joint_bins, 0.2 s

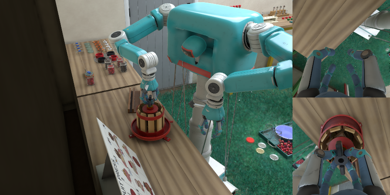R joints 68 27 -72 104 -107 91 5, 365 -47 1016, -2 0 -100, -11 -99 0, 24, tips 0 -19 122, 18 0 121, 0 18 122, -19 0 121. L joints 73 76 -93 132 -104 67 -34, 324 291 1019, 1 0 -100, -31 -95 0, 44, tips 0 29 123, 28 0 123, 0 -29 123, -28 0 123. Torso joints 602. Base. Camera 986 734 1664, -51 -67 -53, -78 62 -3

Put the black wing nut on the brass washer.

121 127 135 130 122 132 203 17 128 128 128 128 128 128 128 128 128 128 128 128 128 128 128 128 128 128 128 89 128 128 128 128 128 128 128 128 128 128 128 128 128 128 128 128
